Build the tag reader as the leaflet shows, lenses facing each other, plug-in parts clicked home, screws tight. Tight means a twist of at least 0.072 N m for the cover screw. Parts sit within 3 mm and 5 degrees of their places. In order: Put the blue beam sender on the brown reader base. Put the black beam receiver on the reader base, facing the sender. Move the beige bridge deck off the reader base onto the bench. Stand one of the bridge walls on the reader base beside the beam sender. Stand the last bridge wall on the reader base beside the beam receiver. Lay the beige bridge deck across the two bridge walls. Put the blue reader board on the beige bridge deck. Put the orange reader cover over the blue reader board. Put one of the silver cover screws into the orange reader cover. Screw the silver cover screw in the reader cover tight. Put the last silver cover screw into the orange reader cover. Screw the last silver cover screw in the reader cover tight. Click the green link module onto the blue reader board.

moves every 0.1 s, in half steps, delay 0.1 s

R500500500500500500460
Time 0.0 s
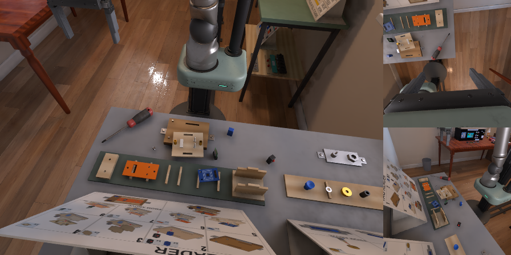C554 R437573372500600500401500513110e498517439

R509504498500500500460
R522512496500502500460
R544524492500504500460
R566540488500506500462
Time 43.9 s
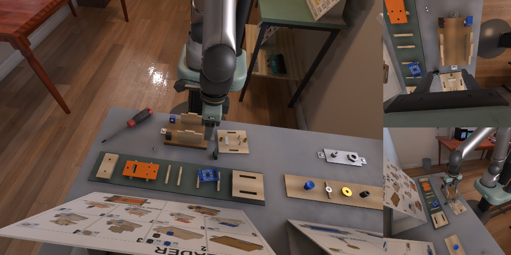C554 R516628346500600499507501600085e513522423

R586528506500492500500e517508482
R558540504500494500500
R534542502
R513528500
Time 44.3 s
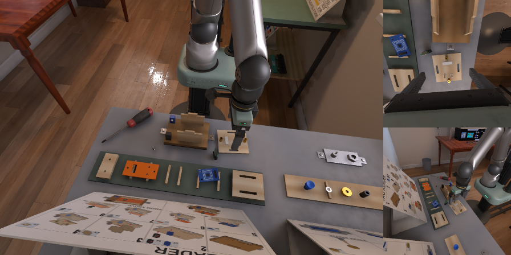C554 R535636347499600500501500600110e519524417

R503514500
hold
hold
hold
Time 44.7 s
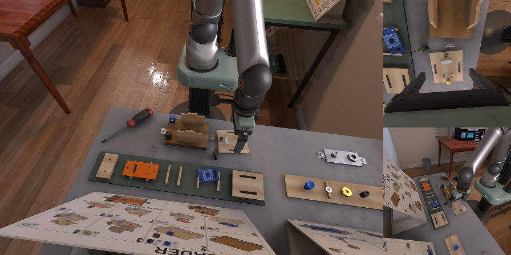C554 R536639347500600500501500600110e519525416

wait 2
R498504501
R498512501
R500522500
R502528499
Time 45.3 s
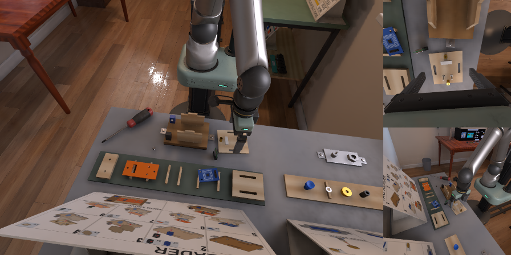C554 R536641347500600500501500600110e519525416

R500532500
R500530500
R500524500
R500516500
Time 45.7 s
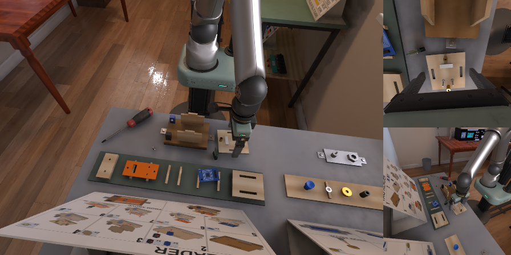C554 R536648347500600500501500600110e520528411

hold
hold
R500500500500500500460
R500500500500500500460
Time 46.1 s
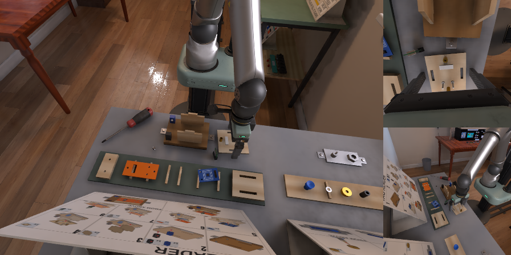C554 R536649347500600500501500600109e520528411

R500500500500500500460
R500500500500500500490
R500500500500500500490
R500500500500500500490
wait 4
R500490500
R500480500
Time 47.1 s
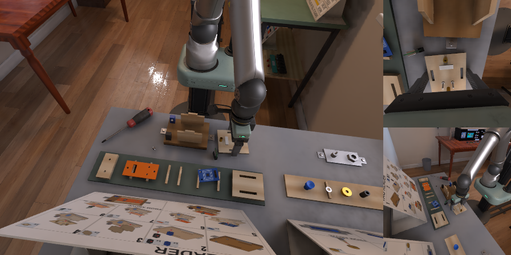C554 R536648347500600500501500600091e520528411

R500462500
R497446500
R491436502
R482434503500502500500
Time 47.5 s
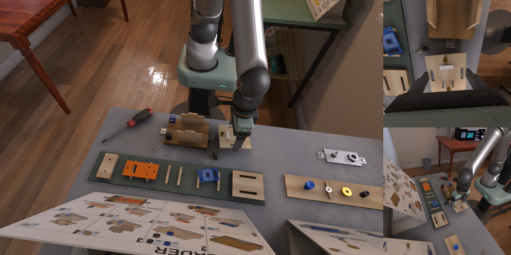C554 R536639347500600500501500600091e519525415

R453448507500504500500
R425464513500508500500
R410472517500510500500
R409474515500508500500
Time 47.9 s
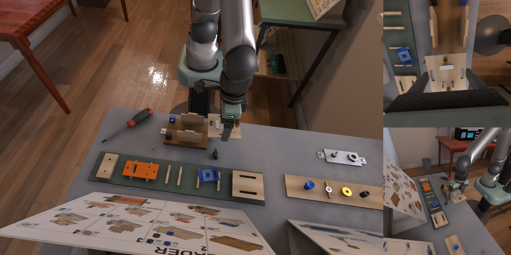C554 R523629349500600500505500600091e515521424

R408478516500508500500
R412484516500508500500
R436502511501506502500
R460522507501504502500
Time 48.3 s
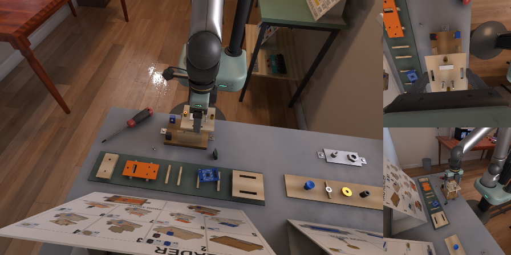C554 R504625353500600499511501599091e510519430

R482526503
R494516502
R500508500
hold
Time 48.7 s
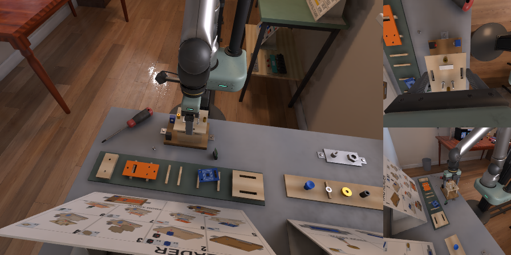C554 R500629354500600500512500599091e509520428

hold
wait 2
R502502499
R502504499
R500506500
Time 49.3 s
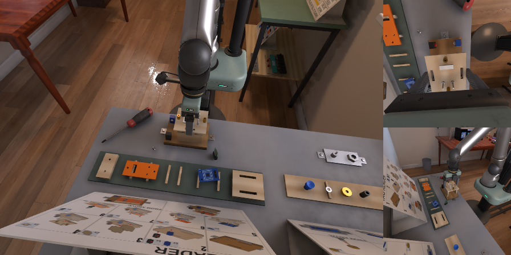C554 R501630353500600500512500599091e509520428

R500508500
R500510500
R500512500
R500510500
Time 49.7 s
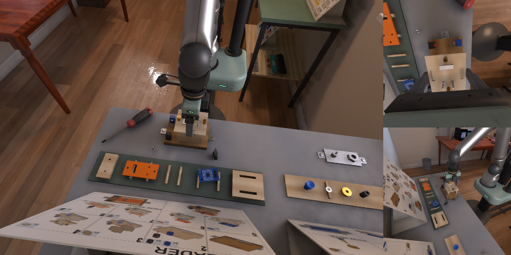C554 R501632353500600500512500599091e509520427

R500506500
hold
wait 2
R500502500500500500511
hold
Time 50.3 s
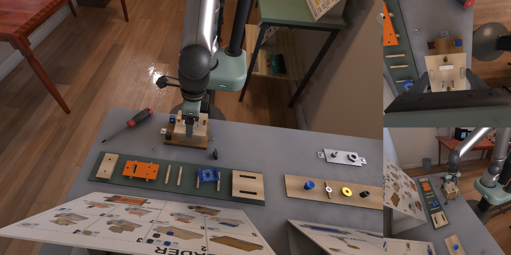C554 R501633353500600500512500599091e509520426

R500502500
hold
R500496500
R500486500
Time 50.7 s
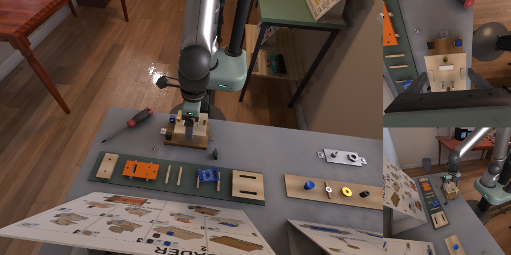C554 R501633353500600500512500599102e509520426

R500472500
R500454500
R506452481500496500460
R515466449500490500460
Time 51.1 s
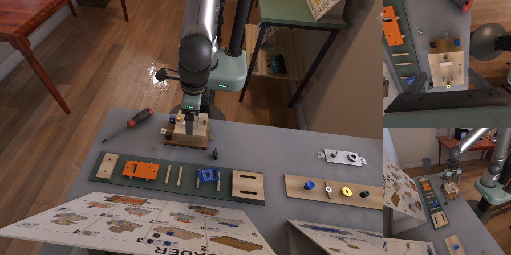C554 R501625353500600500512500599102e509519429

R523486423500486500460
R526502411500484500485
R528512404500482500500
R530516403500482500500
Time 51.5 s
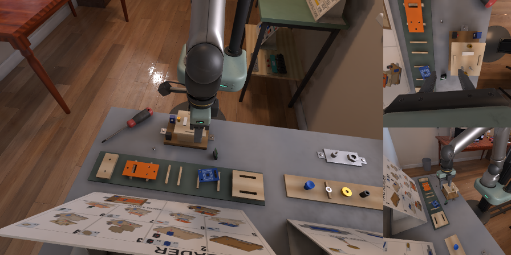C554 R507623333500600500499500600054e510526414

R528520410499484498500
R525528419499486498500
R517536442498490501500
R509544471498494501500
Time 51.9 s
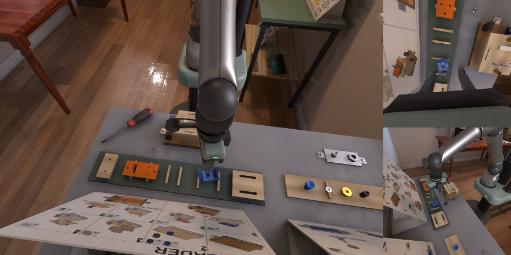C554 R512628317500600501489499599054e511534402

R501546492
R499544498
R500536500
R501524502
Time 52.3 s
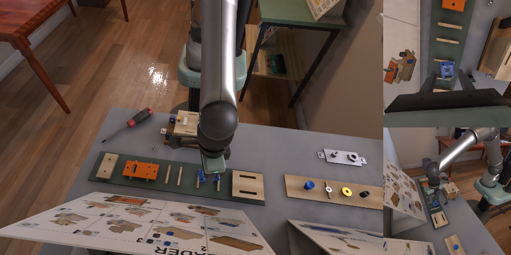C554 R512639314500600500487500599054e511539395

R501514502
hold
hold
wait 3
R500506500
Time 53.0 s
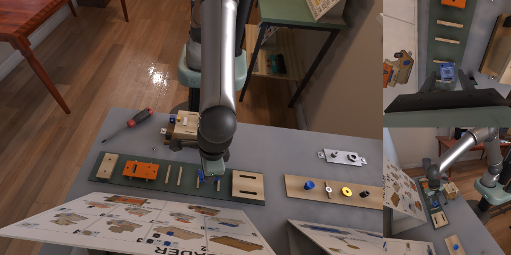C554 R512640315500600500487500599054e512540395

R500510500
R500518500
R498522501
R500520500
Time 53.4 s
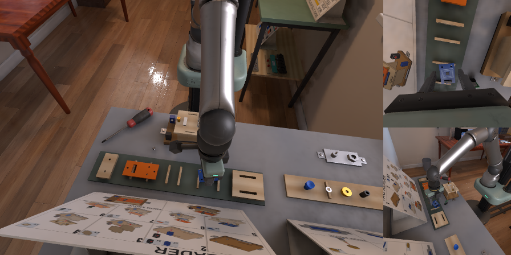C554 R512644315500600500487500599054e512541393

R499514498
hold
hold
R500500500500500500460
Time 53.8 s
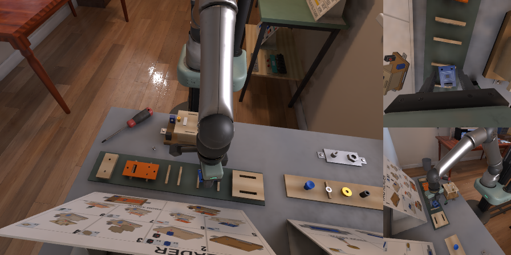C554 R512646315500600500487500599054e511542393

R500500500500500500460
R500500500500500500461
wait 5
R500490500
R500476500e492492509
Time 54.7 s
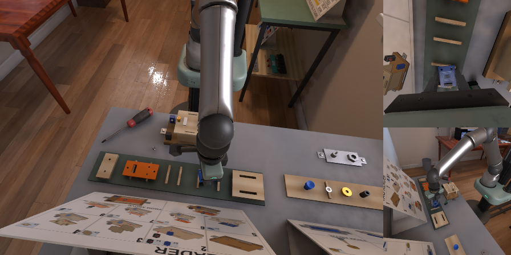C554 R512646315500600500487500599039e511542393

R500456500
R500444503500494500500
R498444517500468500500
R493452528500442500500
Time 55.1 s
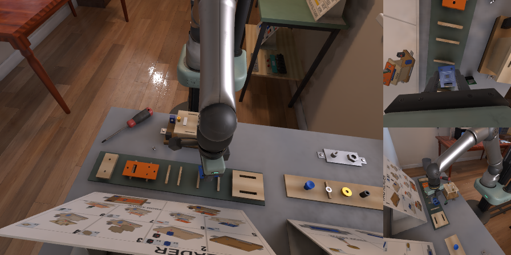C554 R512637315500600500485500599039e510538396

R492466533502428499500
R491480534502424499500
R489488536500424500500
R492488536500422500500
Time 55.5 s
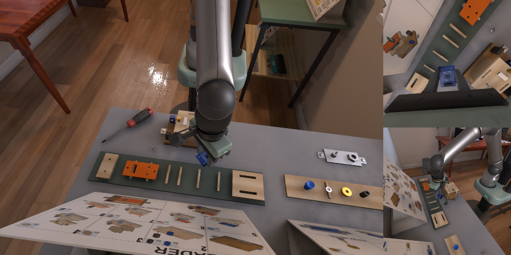C554 R510629322500600500438500579039e506532404

R493488535500422500500
R492486536500422500500
R492486536500422500500
R492488536501422502500
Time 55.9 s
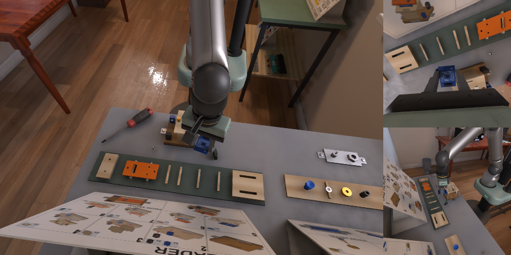C554 R508626331500600499403501523039e501527413

R492488536501424502500
R492488536502424499500
R489488536502422499500
R491488534500422500500
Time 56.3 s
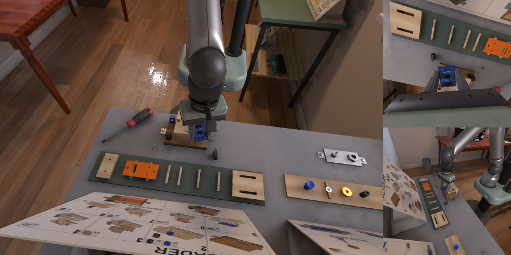C554 R506624338500600500404500471039e500524418

R492486536500422500500
R492486536500422500500
R492488536500422500500
R491494534501424502500
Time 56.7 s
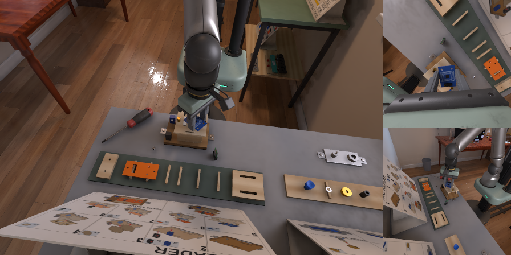C554 R504621347500600500444500417039e499520428

R493508530501434502500
R495522524500448500500
R497524512500470500500
R498518504500490500500e488502497
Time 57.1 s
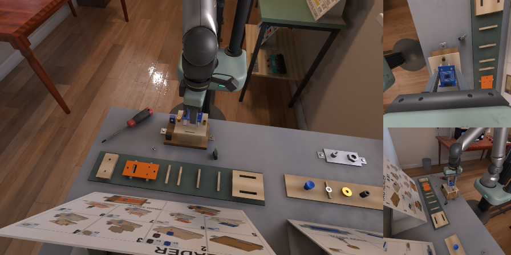C554 R503622352500600500484500401039e498519431

hold
hold
hold
hold
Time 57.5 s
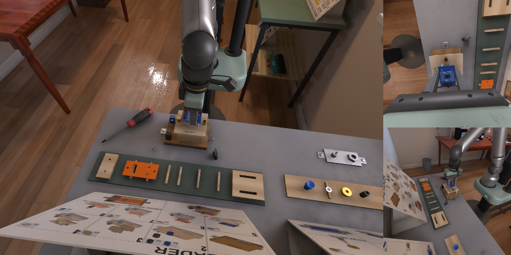C554 R503625353500600500488500401039e497520431

hold
R500504500
R500506500
R502508499
R502508499
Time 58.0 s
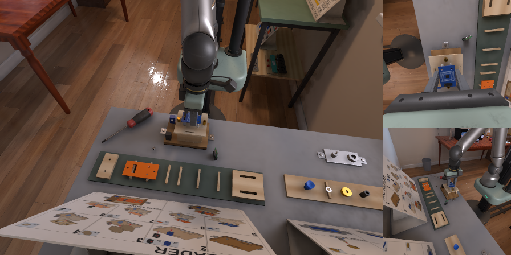C554 R503626353500600500488500401039e497520430

R500512500497502500500
R498518501
R498518501500500500500
R500516500
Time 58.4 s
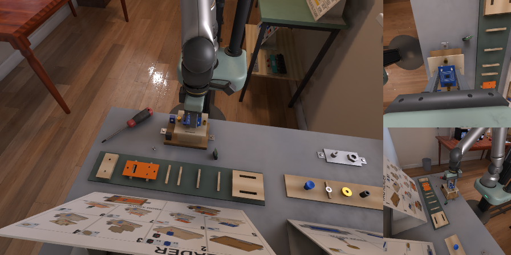C554 R503629353500600499487499401039e496520429

R500512500
R500506500
R500502500
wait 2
R500502500500500500510
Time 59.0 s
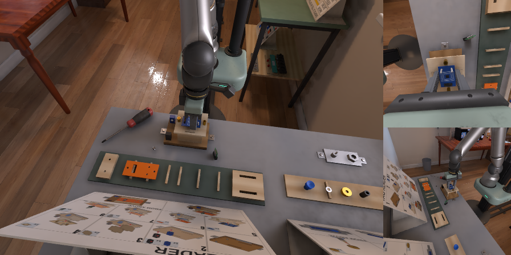C554 R503631353500600499487499401039e495521428

R500502500500500500509
hold
hold
R500498500
R500490500
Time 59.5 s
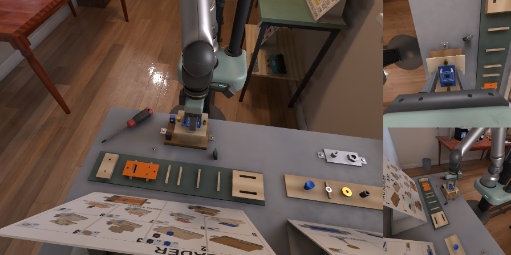C554 R503631353500600499487499401047e496521428

R492476493
R481462482
R463468463500500500514
R441488444
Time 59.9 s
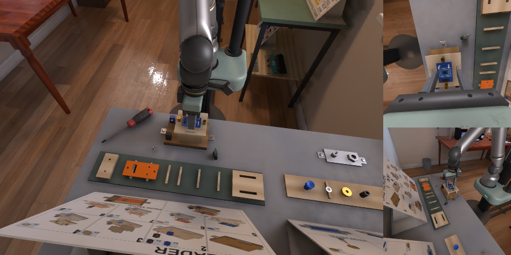C554 R500624350500600499487499401051e494521428

R427506432502500499500
R425512429
R426512430
R426512430
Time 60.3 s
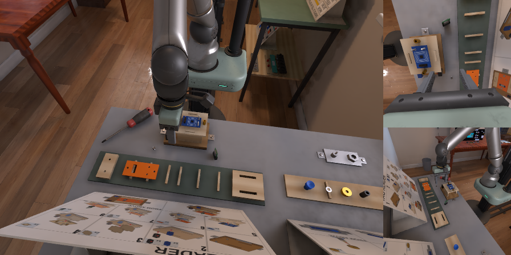C554 R484625335501600500487500401062e484529415

R426512430
R430516433
R445526446
R469540468
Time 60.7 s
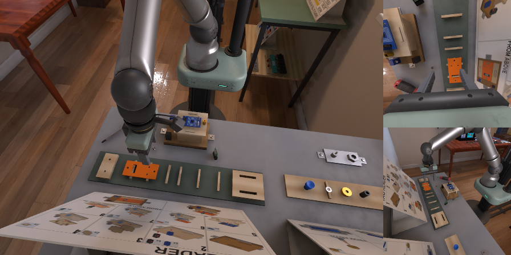C554 R470628322501600500487500401062e478538406

R488548487
R496546498
R500536500
R501524502
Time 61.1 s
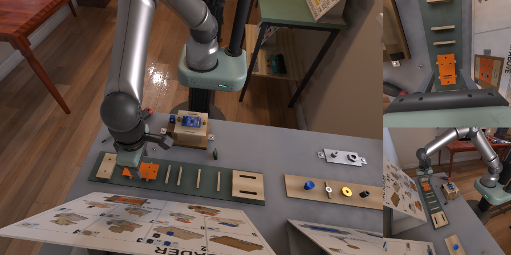C554 R465638317501600500487500401062e474544401

R500514500500498500500
hold
R500500500
hold
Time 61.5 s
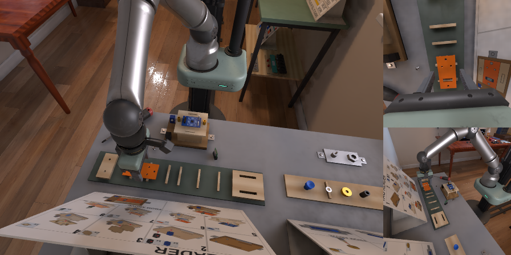C554 R465641317501600500488500401062e474546400

hold
hold
R500504500
R500508500
R500516500
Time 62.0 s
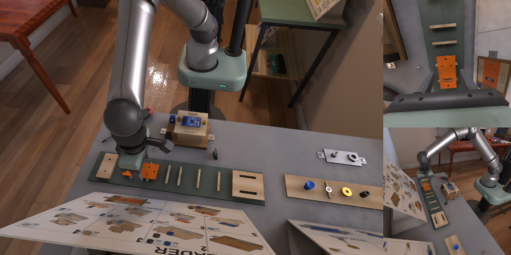C554 R465641317501600500488500401062e474545400

R500520500
R500518500
R500510500
R500506500
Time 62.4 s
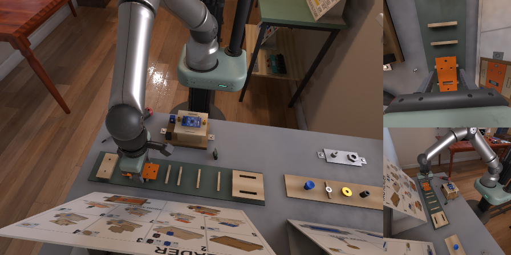C554 R465645317500600500488500401062e473547398

hold
hold
R501500502501502502460
R500500500501502502460
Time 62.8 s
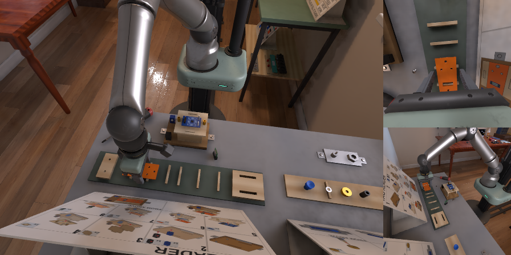C554 R465646317500600500488500401062e473547398

R500500500500500500460
R500500500500498500490
R500500500500500500490
R500500500500500500490
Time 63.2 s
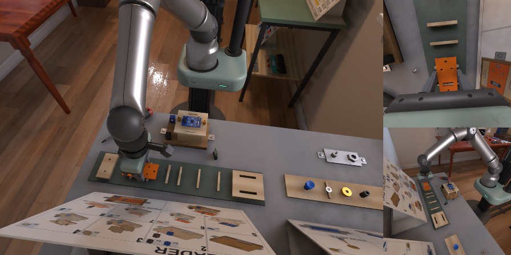C554 R465646318500600500488500401047e473547398

hold
hold
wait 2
R500490500
R503478500
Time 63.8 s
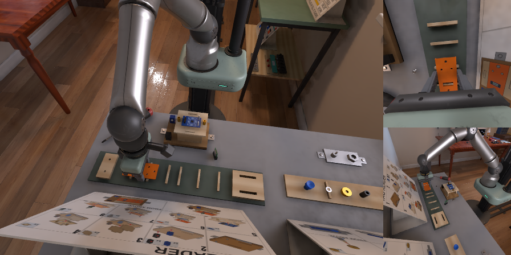C554 R465646318500600500488500401047e474547398

R513460510
R526446525
R545448544
R561458559
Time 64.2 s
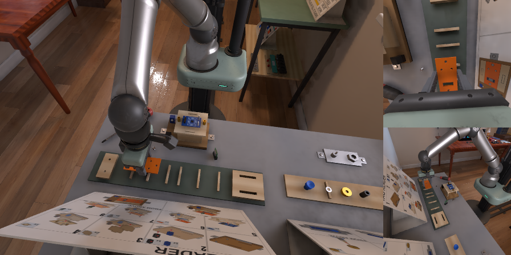C554 R468638320500600500488500401047e476542402

R568462564
R569464566
R571464565
R569462566
